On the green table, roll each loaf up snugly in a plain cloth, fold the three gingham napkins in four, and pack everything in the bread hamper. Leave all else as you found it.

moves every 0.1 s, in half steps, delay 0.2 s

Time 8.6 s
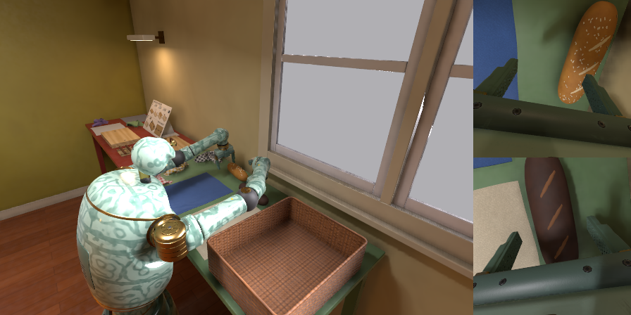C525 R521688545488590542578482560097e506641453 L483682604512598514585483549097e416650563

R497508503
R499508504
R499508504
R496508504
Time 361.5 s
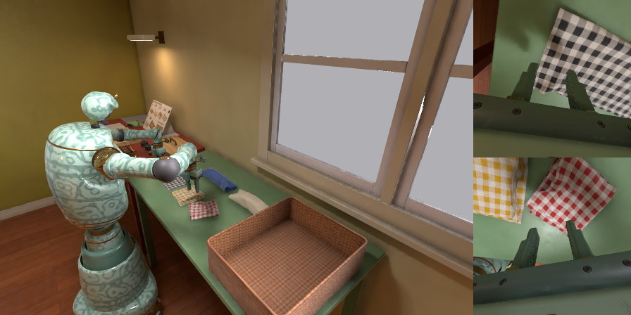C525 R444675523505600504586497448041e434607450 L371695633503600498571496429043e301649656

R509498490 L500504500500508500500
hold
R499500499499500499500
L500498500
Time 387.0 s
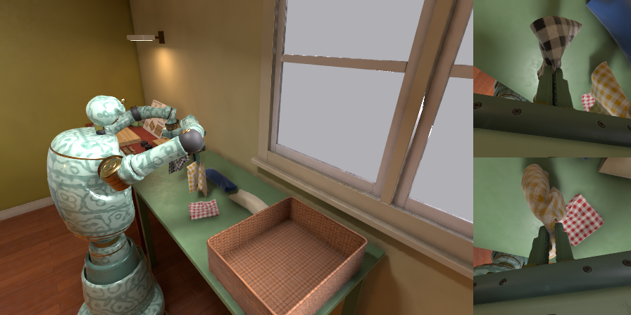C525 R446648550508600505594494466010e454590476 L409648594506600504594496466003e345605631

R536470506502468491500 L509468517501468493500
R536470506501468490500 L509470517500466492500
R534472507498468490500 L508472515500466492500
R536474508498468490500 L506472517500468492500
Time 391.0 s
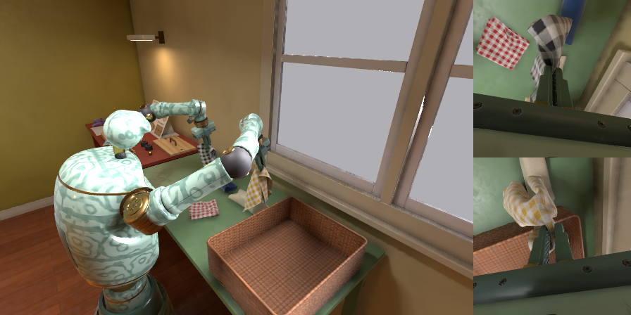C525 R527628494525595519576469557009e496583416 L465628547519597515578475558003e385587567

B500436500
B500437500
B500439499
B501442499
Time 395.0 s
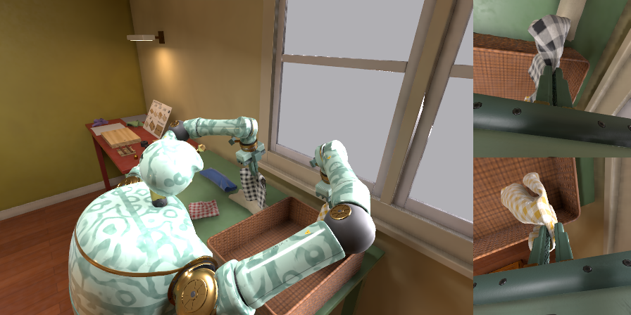C525 R579629425525595519576469557009e550583345 L517628479520597515578476558003e439587497

hold
hold
hold
hold
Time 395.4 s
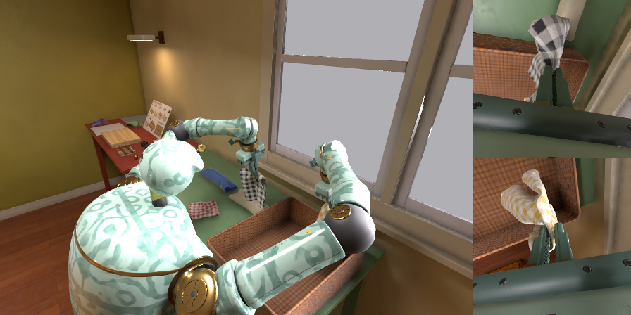C525 R579629425525595519576469557009e550583345 L517628479520597515578476558003e439587497

hold
hold
hold
hold
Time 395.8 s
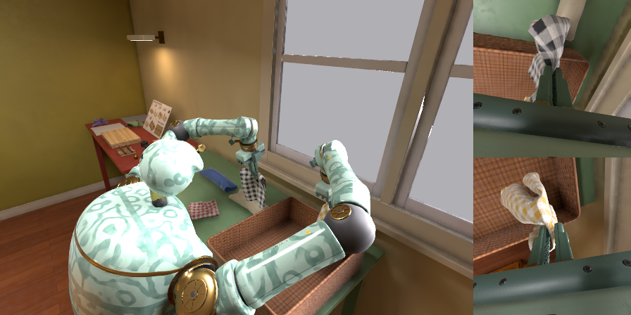C525 R579629425525595519576469557009e550583345 L517628479520597515578476558003e439587497

hold
hold
hold
hold
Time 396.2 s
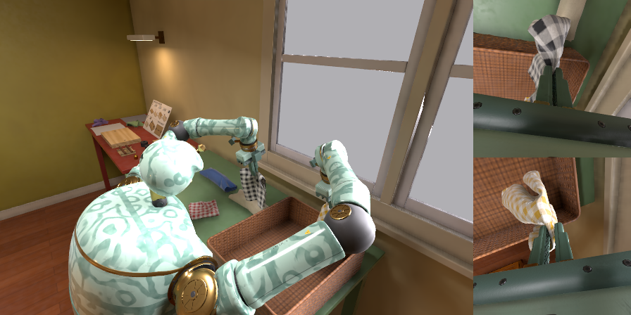C525 R579629425525595519576469557009e550583345 L517628479520597515578476558003e439587497

hold
hold
hold
hold
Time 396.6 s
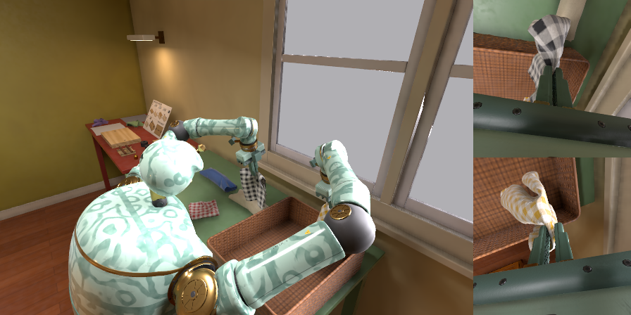C525 R579628425525595519576469557009e550583345 L517628479520597515578476558003e439587497

hold
hold
hold
hold
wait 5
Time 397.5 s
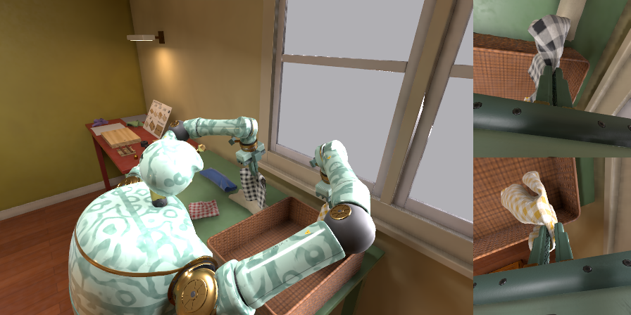C525 R579629425525595519576469557009e550583345 L517628479520597515578476558003e439587497

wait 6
R509508508504500496500
R522520517507500490500
R531532526511500485500
R535538530513498482500
R534544528515498481500
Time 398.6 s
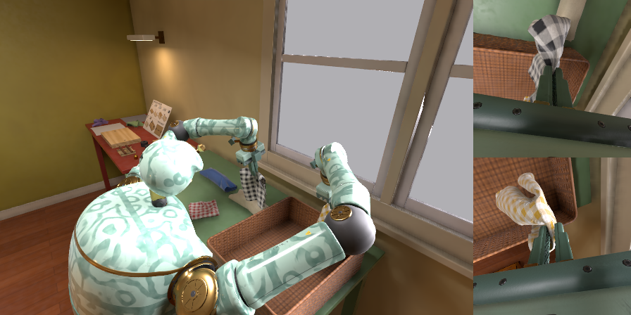C525 R581631427528594521575465556009e550584345 L517628479520597515578475558003e439587497

R531546526515500481500
R526552522513500482500
R522554517512498484500
R519556515512498487500
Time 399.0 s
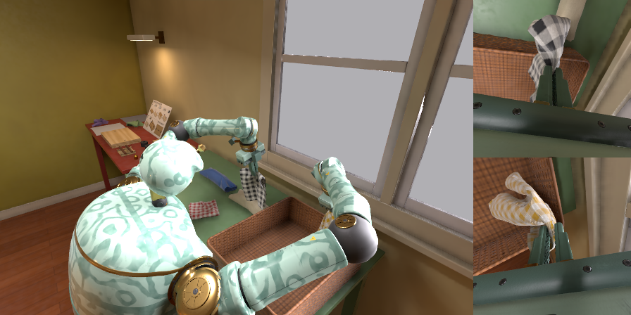C525 R588640433540587530569450552009e554591346 L517628479520597515578476558003e439587497

R516558512511500488500
R513560509509500487500
R509556508509500487500
R504544504508500491500
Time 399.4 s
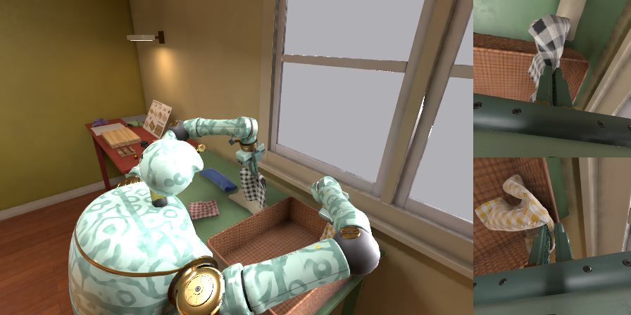C525 R593653437549579537563439547009e556599346 L517628479520597515578476558003e439587497

R501532501505500494500
R500516500
hold
hold
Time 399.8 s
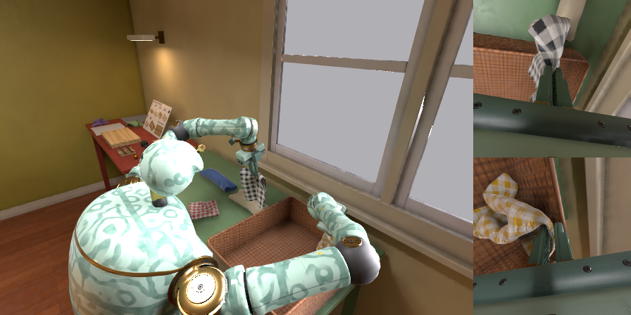C525 R595663438554573541559432544009e558606346 L517628479520597515578476558003e439587497

hold
hold
hold
hold
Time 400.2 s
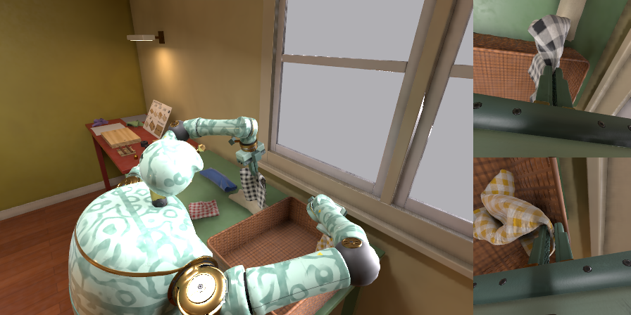C525 R595664438554573541559432544009e558606346 L517628479520597515578476558003e439587497

hold
hold
hold
hold
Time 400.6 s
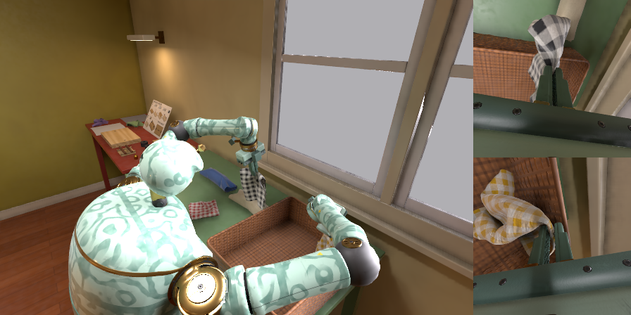C525 R595664438554573541559432544009e558606346 L517628479520597515578476558003e439587497

R497486497497500503500 L503496500
R494472495495500506500 L508494500501500499500
R491460489493500507500 L514492499
R491454486491500510500 L517492499503500497500
R489450485491500513500 L518492498
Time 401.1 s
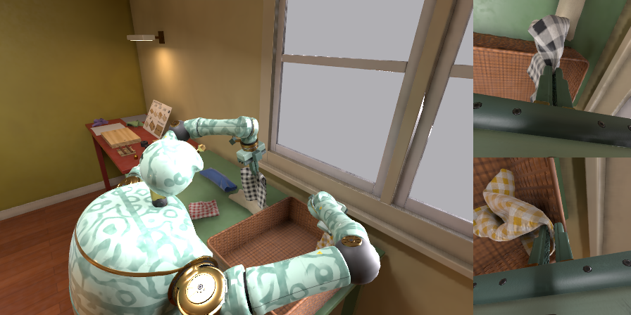C525 R595661438553575540560434545009e558604346 L518628479520597515578475558003e440587496

R489450485492500512500 L521492498501498496500
R489450482492500512500 L522494496501498496500
R489452479492500512500 L522496496503500497500
R489452479491500510500 L525498496503500497500
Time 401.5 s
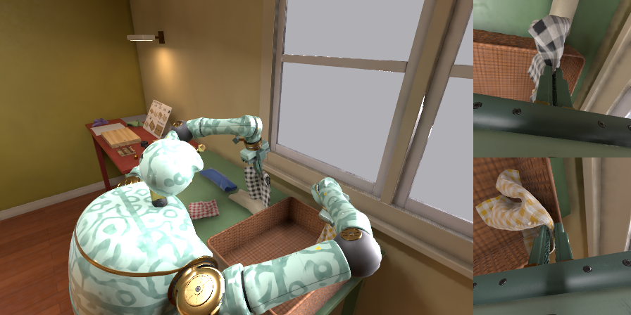C525 R592651435546581535565442549009e556598344 L522626479521596516577473558003e443587494

R489454479492500509500 L527498497503500497500
R488454478493502507500 L528498496501500496500
R489454474495502509500 L528498493501500496500
R490454472495500509500 L529500492504500496500
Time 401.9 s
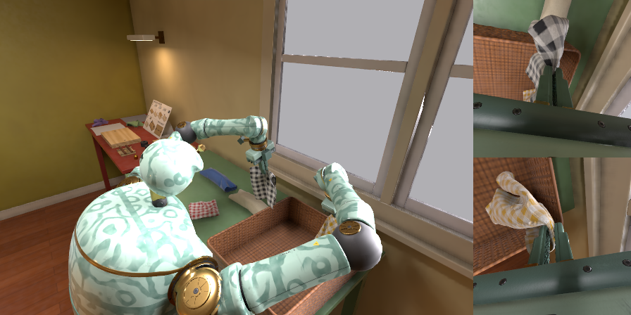C525 R590640430540587530569450553009e554592343 L528626478523596518577471557003e447587492

R492456471495500506500 L532502492
R492456468495500506500 L535502491503500497500
R490458466495500506500 L534502490501500496500
R490460466495502506500 L535502489501500496500
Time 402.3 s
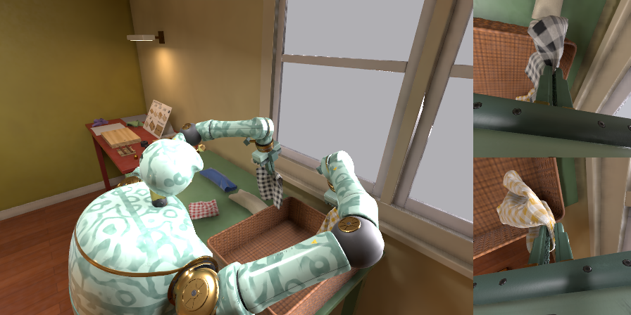C525 R588631425535590526571456554009e552586340 L535626477525595519576468557003e453588489

R491460465496502507500 L536504487503500497500
R493462464496500507500 L538504488504500496500
R494462462495500506500 L538504488
R493462461495500506500 L539506487503498497500
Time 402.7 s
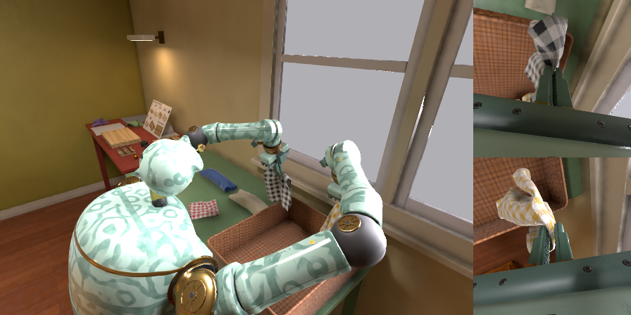C525 R586622417531592523574462556009e550582336 L542627475527594520575466556003e459590484

R491464462495500506500 L539508487503498497500
R494474468495500506500 L531506487501500496500
R496482478 L521504492
R495490490
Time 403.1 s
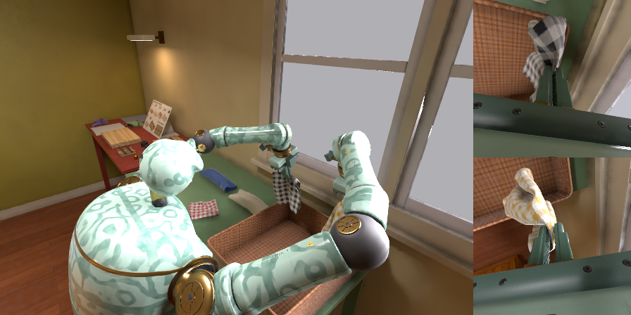C525 R585614409526594520575467557009e548578331 L551629472529593522574464556003e466592478

R497496497
L499498499
hold
hold
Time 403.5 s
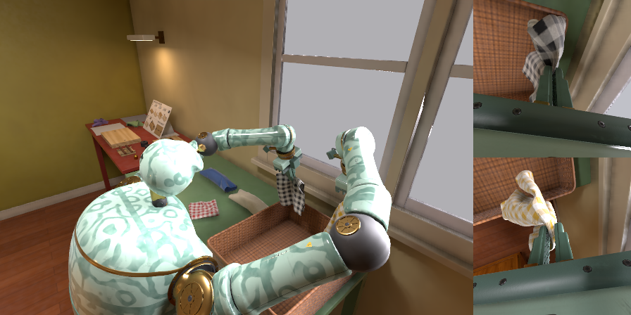C525 R584612406525595519575469558009e547577330 L554630471530593522574463556003e468593476

hold
L510504498501500499500
L521512498
L529520494503500497500
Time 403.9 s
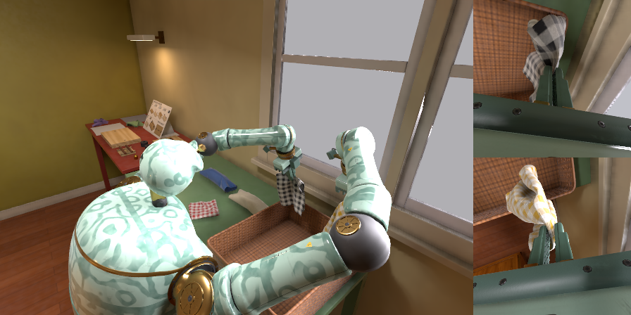C525 R584612406525595519575469558009e547577330 L554630471530593522574463556003e468593476

L534524496
L534528496504500496500
L532530497504500496500
L528534496504500496500
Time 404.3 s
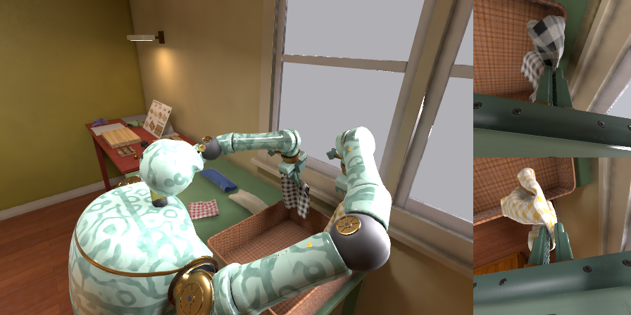C525 R584612406525595519575469558009e547577330 L560634470531592523574461555003e473596472

L524536498504500496500
L517540499
L513542498503500497500
L511544500
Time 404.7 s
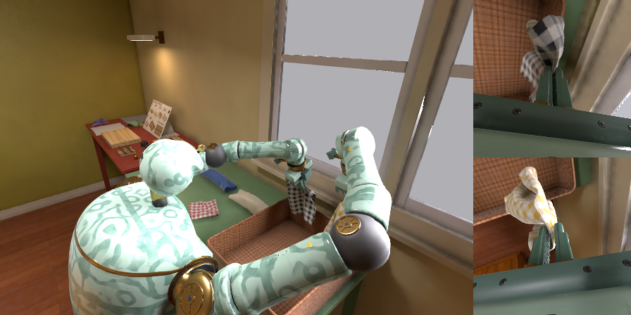C525 R584612406525595519575469558009e547577330 L567642470533591526573458554003e477601467

L508544500503500497500
L506544500
L503542500500500497500e499516507
L501534499500500497500e500512506
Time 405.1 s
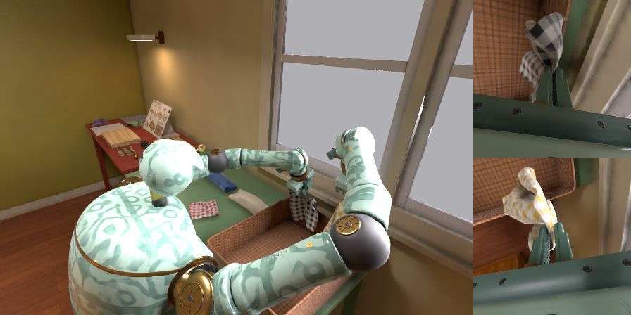C525 R584612406525595519575469558009e547577330 L569651470535590527572456553003e479607467

L500522500e500508503
R499498499 L500510500
L499502499
hold
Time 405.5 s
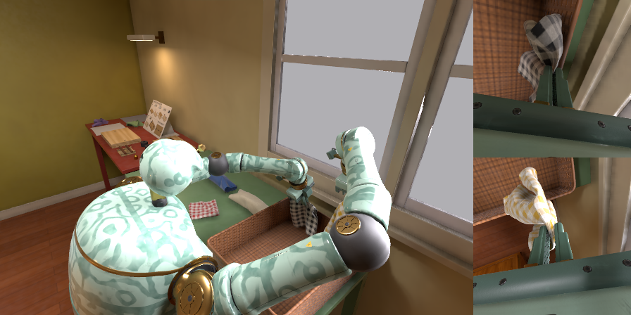C525 R584612406525595519575469558009e547577330 L570659470536589527571455553003e479610467

hold
hold
hold
hold
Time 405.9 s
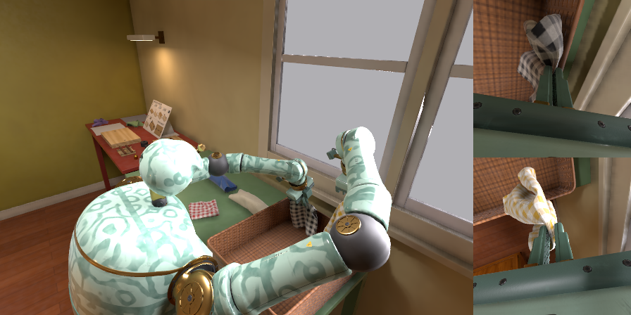C525 R584612406525595519575469558009e547577330 L570660470536589527571455553003e479610468

hold
L497498500
hold
hold
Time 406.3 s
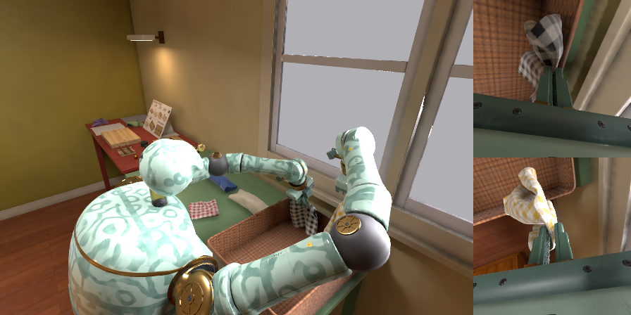C525 R584612406525595519575469558009e547577330 L570660470536589527571455553003e479610468

hold
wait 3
L499510499501500499500
L497522497
L494532495503500497500
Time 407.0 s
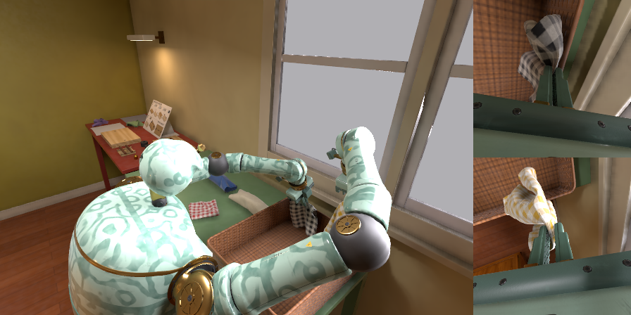C525 R584612406525595519575469558009e547577330 L570659470536589527571455553003e479610468

L488536492503498494500
L482536487503498494500
L478532483503500497500
L474528481503500497500
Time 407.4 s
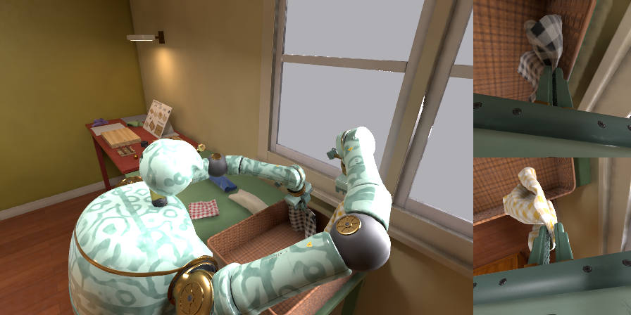C525 R584612406525595519575469558009e547577330 L569666468538588529570452553003e477613470

L472526480504500496500
L474526481504500496500
L474526478503500494500
L472526480503500494500e492496512
